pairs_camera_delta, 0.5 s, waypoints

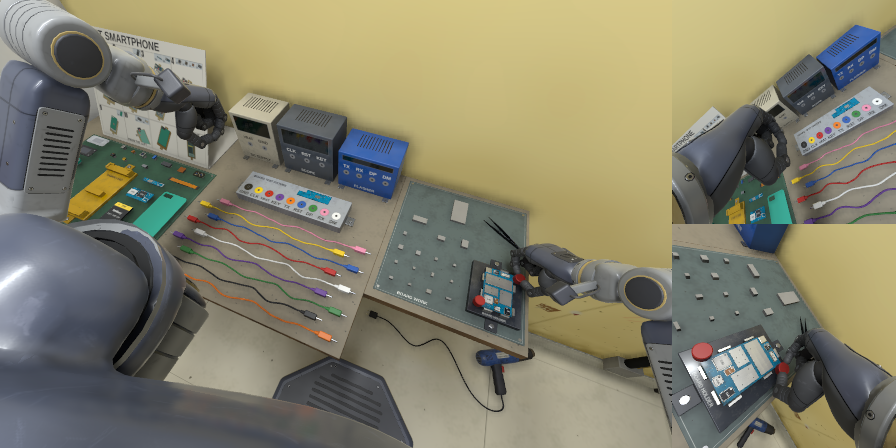R 393 119 575, -1 58 81, -13 -81 58, 6, tips 18 32 106, 18 61 108, 7 44 63, -10 42 56, -22 41 51. L -229 -152 503, 0 56 83, -38 77 -52, 0, tips 15 -42 104, 20 -51 106, 7 -44 66, -10 -42 58, -22 -41 53. Base. Camera 566, 0 -56 -83

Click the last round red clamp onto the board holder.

R: position x=-1 y=-3 z=-3 rotation rx=+0.0 ry=+0.0 rz=+0.0 grip=-6 thumb thumb_x=+2 thumb_y=+21 thumb_z=-12 index index_x=+4 index_y=-22 index_z=-14 middle middle_x=+0 middle_y=+0 middle_z=+0 ring ring_x=+0 ring_y=+0 ring_z=+0 little little_x=+1 little_y=-1 little_z=+1 | L: position x=+0 y=+0 z=-1 grip=+1 thumb thumb_x=+2 thumb_y=+4 thumb_z=+1 index index_x=+1 index_y=-4 index_z=+2 middle middle_x=+0 middle_y=-1 middle_z=-5 ring ring_x=+0 ring_y=-1 ring_z=-3 little little_x=+0 little_y=-1 little_z=-3 | base forward=+0 left=+0 turn_left=+0.0
